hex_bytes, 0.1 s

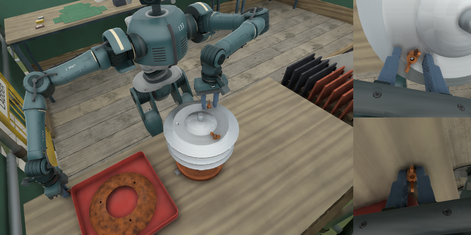R -524 815 356, 0 100 0, -39 0 92, 14. L 89 554 575, 0 100 -1, -98 -1 -18, 34. Base. Camera 829, -5 73 68, 100 7 0

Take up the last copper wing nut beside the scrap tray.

800800800800800800FFF800800800800800800A94800800800
